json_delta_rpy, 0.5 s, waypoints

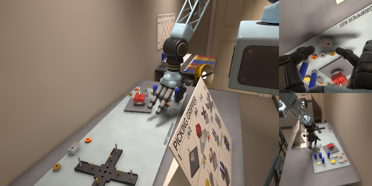R 410 -235 76, 1 1 -100, 44 90 1, 59, tips 0 -43 166, 30 118 163, 0 40 168, -30 118 163. Camera 173 515 505, 44 -79 -43, -88 -47 -4

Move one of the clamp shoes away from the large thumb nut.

{"arm": {"position": {"x": -2.3, "y": -0.6, "z": -16.9}, "rotation": {"roll": -0.1, "pitch": 0.1, "yaw": -0.3}, "thumb": {"thumb_x": 0.0, "thumb_y": -0.1, "thumb_z": 0.0}, "index": {"index_x": 0.0, "index_y": 6.7, "index_z": -6.1}, "middle": {"middle_x": 0.0, "middle_y": 0.1, "middle_z": -0.1}, "ring": {"ring_x": 0.0, "ring_y": 6.7, "ring_z": -6.1}}}
